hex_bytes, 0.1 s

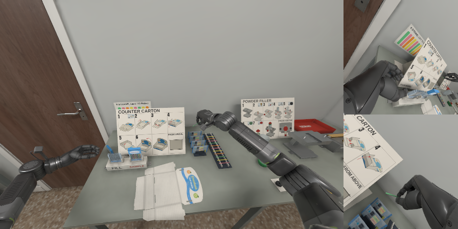R 173 434 581, -10 90 44, -39 -44 81, 0, tips 15 40 125, 17 55 126, 6 43 69, -10 41 60, -22 40 55. L -412 507 408, 98 18 10, 13 -14 -98, 30, tips 15 -24 125, 21 -69 126, 4 -69 125, -12 -70 122, -27 -72 109. Base. Camera 1438, 0 54 84, 100 0 0

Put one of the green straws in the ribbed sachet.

9118327A67B17AF76BFFF8008008008008008008008008008008008008008008007FD7FF7FC800800800B19800800800800800800800800800800800800800800800800800800
